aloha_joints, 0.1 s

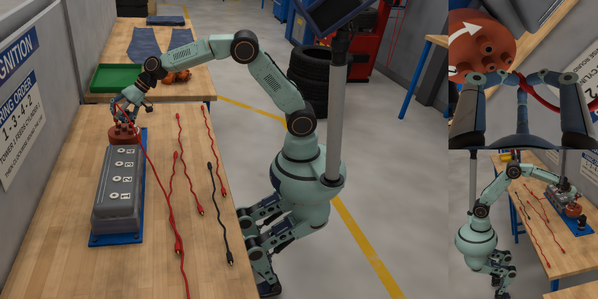R joints 13 26 78 46 35 -64, 697 -63 189, 65 24 -72, 68 25 69, 16, tips 0 -16 131, 13 6 132, -15 7 132. Torso joints 158. Base. Camera 514 1176 834, -17 -82 -54, -98 16 6
[0.229, 0.452, 1.359, 0.805, 0.606, -1.115, 0.11, 0.000, -0.016, 0.131, 0.013, 0.006, 0.132, -0.015, 0.007, 0.132, 0.158, 0.000, 0.000, 0.000]

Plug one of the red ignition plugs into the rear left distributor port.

[0.235, 0.470, 1.346, 0.815, 0.654, -1.076, 0.00, 0.000, -0.015, 0.131, 0.000, 0.007, 0.124, -0.004, 0.003, 0.124, 0.158, 0.000, 0.000, 0.000]
